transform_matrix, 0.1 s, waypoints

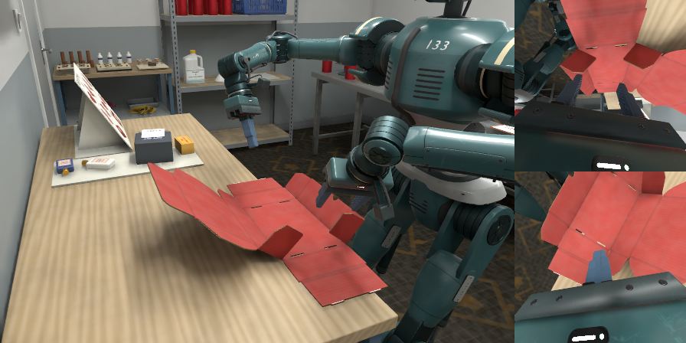R 433 -197 167, -9 47 -88, 74 62 26, 0. L 390 137 146, -5 -58 -81, 94 -30 15, 63. Base. Camera 816 717 517, -36 -84 -40, -92 40 1
right matrix: -0.670 0.737 -0.087 0.433 0.625 0.623 0.470 -0.197 0.400 0.260 -0.879 0.167; gripper: 0.000
left matrix: 0.329 0.943 -0.053 0.390 0.755 -0.297 -0.584 0.137 -0.567 0.152 -0.810 0.146; gripper: 0.063
base: 0.000 0.000 0.000

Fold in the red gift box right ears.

right matrix: -0.321 0.944 -0.082 0.483 0.662 0.285 0.693 -0.243 0.677 0.168 -0.716 0.146
left matrix: 0.673 0.739 -0.042 0.396 0.669 -0.632 -0.392 0.107 -0.317 0.236 -0.919 0.147; gripper: 0.088
base: 0.001 0.001 0.000
